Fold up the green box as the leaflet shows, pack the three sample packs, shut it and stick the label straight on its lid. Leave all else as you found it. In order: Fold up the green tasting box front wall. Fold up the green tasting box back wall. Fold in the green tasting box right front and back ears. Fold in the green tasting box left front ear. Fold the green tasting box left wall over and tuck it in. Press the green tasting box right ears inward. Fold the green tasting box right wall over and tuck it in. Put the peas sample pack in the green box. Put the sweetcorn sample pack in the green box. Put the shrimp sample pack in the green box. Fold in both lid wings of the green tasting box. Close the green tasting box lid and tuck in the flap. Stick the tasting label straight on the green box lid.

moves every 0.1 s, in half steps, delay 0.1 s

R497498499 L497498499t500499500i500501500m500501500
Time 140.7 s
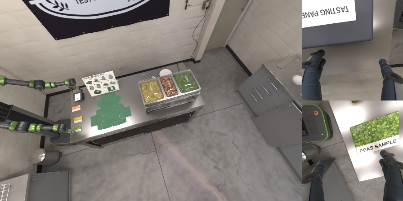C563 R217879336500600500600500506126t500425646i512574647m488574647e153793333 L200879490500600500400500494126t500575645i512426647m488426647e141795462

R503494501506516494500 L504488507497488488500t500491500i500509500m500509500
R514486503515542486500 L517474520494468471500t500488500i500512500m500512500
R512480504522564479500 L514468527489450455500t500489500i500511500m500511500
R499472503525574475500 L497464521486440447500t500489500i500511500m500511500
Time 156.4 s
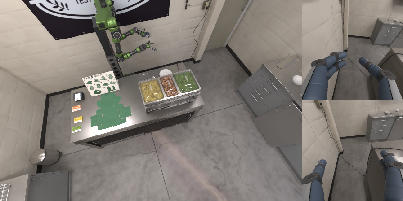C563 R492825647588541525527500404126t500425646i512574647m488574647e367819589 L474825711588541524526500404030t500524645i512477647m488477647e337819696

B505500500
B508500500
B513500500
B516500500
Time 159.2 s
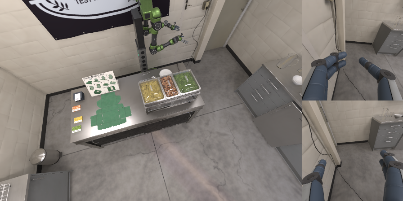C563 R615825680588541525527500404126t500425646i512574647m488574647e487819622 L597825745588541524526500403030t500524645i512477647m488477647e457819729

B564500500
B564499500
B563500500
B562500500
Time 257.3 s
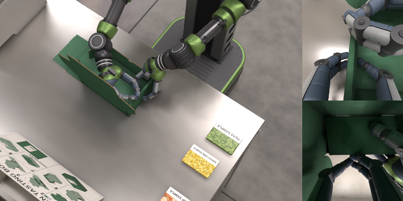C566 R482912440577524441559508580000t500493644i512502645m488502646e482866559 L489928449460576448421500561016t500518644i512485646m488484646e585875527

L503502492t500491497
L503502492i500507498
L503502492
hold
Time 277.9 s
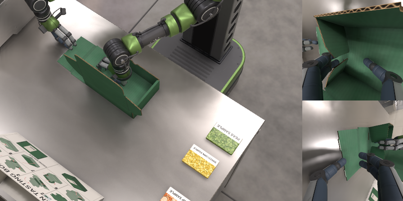C566 R415928503560563451550422461029t500476645i512523646m488523646e461864570 L456927470459585532567552447057t500535644i512460646m488460646e542859504

R513492493t500500501
R513488493
R513482493
R513476493t500505500
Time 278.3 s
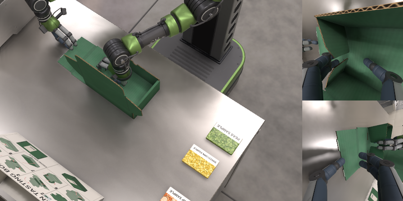C566 R416927502560563451549422461033t500472647i512523646m488523646e462864570 L456927470459585532567552447058t500535644i512460646m488460646e542859504

R515468492t500507499
R519460488t500508498
R524456483t500509498
R531454477t500509498
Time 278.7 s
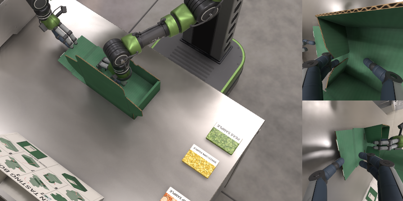C566 R417922501560563451549422461034t500471647i512523646m488523646e463865570 L456927470459585532567552447057t500534644i512460646m488460646e542859504

R535458474t500509498
R533466476
hold
R502498502t500500501
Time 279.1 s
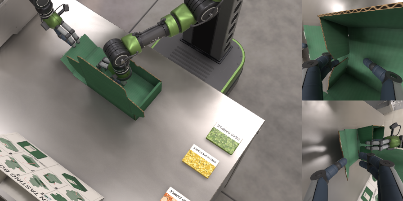C566 R421915498560563451549422461026t500479645i512523646m488523646e465866570 L456927470459585532567552447057t500534644i512460646m488460646e542859504

R469514529t500496501
R453538541502500502500t500495501
R456566537507500509500
R471570525509500511500 Lt500511502i500495501m500495501
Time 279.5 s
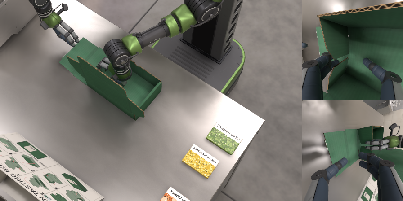C566 R418917500561562451549422461027t500478645i512523646m488523646e464865570 L456927470458585532567553447056t500533644i512460646m488460646e542859504

R487546513507500509500 Lt500515501i500492500m500492500
R498520504 Lt500515502
hold
hold
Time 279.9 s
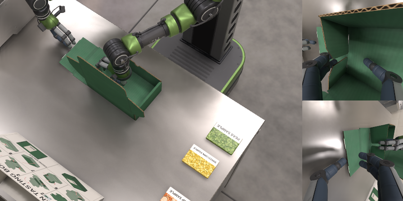C566 R414926504558567454552426458029t500476645i512523646m488523646e462864570 L456927471458585532567552447064t500535644i512454647m488454647e542859504

hold
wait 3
R504498498
hold
hold
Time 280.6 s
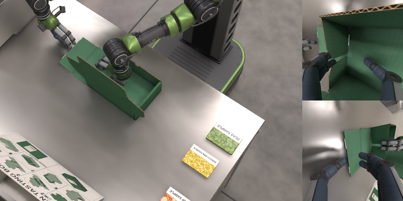C566 R414926504558567454553426458029t500476645i512523646m488523646e462864570 L456927471459585532567552447067t500536645i512452646m488452646e542859504

hold
R502506496495498493500 L504514502500500498500
R505512494491498489500 L504516502498500496500
R507514493 L504516502497500494500
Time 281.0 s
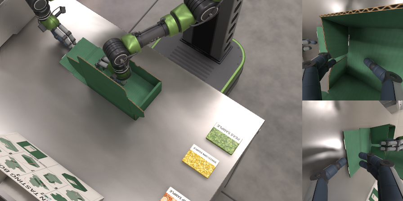C566 R415927503559565453551424460029t500476645i512523646m488523646e462864570 L456927471459586532567552447067t500536645i512452646m488452646e542859504

R511510491 L504518502496500496500
R513506489498500498500
R513502489
R513502489
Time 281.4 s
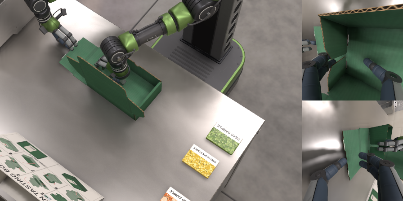C566 R416928502562562452549422462028t500477645i512523646m488523646e461864569 L455927471462588529569548446066t500535645i512452646m488452646e540858504

R511500491t500498500 L506516503502500500500
R509500493t500498501 Lt500504501i500509500m500509500
Rt500498501 Lt500513501i500501500m500501500
Rt500498501 Lt500504501i500508500m500508500
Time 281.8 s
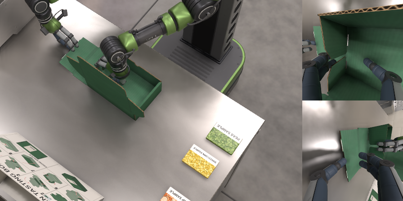C566 R417928501562562452549422462029t500477645i512523646m488523646e461864569 L456928471462588529569547446063t500535644i512455646m488455646e540858504

hold
Rt500498501 Lt500509501i500503500m500503500
Lt500505501i500503500m500503500
hold
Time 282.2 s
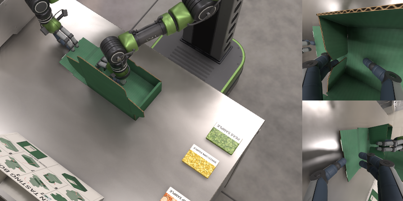C566 R417928501562562452549422462029t500476645i512523646m488523646e462864569 L456928471462588529569547446058t500534644i512459646m488459647e540858504

Rt500498501 Lt500515501i500494500m500494500
Lt500506501i500502500m500502500
R509500495 Lt500515501i500494500m500494500
R509500493
R509496493 Lt500510502i500498500m500498500
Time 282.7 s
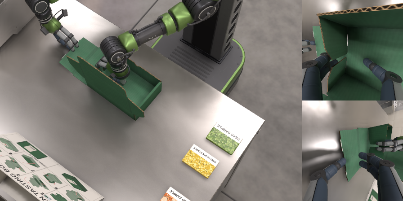C566 R417928501561562452549422462030t500476646i512523646m488523646e462864569 L456928471462588529569547446062t500534644i512456646m488456647e540858504

R511494493 L506514503t500514502i500498500m500498500
R511492493
R509492493t500501500 Lt500504501i500507500m500507500
R509490493t500503499 Lt500513501i500499500m500499500
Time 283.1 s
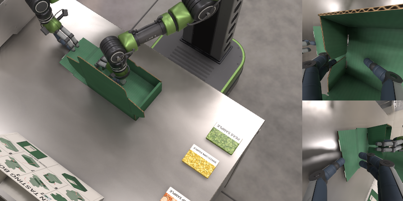C566 R418927500561562452549422461033t500472646i512523646m488523646e462864569 L455927471463588529569547446066t500536644i512453646m488453647e540858504

R511486493t500504499 Lt500503501i500507500m500507500
R511482493t500505499
R513480493t500505499 Lt500508502i500503500m500503500
R515476492t500506499 Lt500504501i500503500m500504500
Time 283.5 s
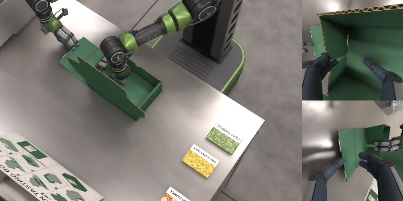C566 R418925500561563452549422461033t500472646i512523646m488523646e463864569 L456928470463588529569547446061t500535644i512457647m488457647e540858504

R519470488
R522464484t500506500 Lt500514501i500494500m500494500
R529462479 Lt500505502i500502500m500502500
R535460476t500504500 Lt500514502i500494500m500494500
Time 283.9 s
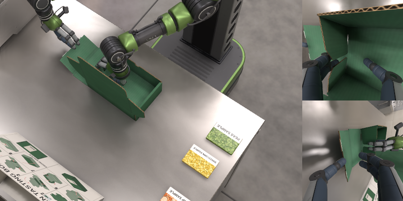C566 R420919499561563452549422461029t500476645i512523646m488523646e464865569 L456928470463588529569547446061t500535644i512457647m488457647e540858504

R533468476
R524482483 Lt500504501i500504500m500504500
R502500500t500500501 Lt500513501i500498500m500497500
R471518525t500499501 Lt500503501i500507500m500506500
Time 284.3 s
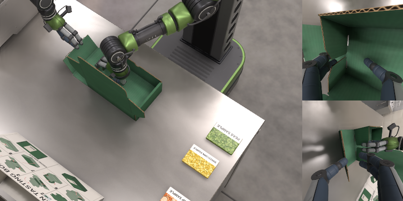C566 R424914496561562452549422462025t500480645i512523646m488523646e466866569 L456927470463588529569547446063t500535644i512455647m488456647e540858504

R456542537502500502500t500497501
R458568536507500509500
R473570523509500511500t500498500
R487546513t500498500
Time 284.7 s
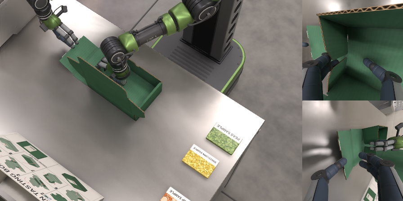C566 R417922501560565453551424460028t500477646i512523646m488523646e463865569 L456928470463588529569547446058t500534644i512459647m488459647e540858504

hold
hold
hold
hold
hold
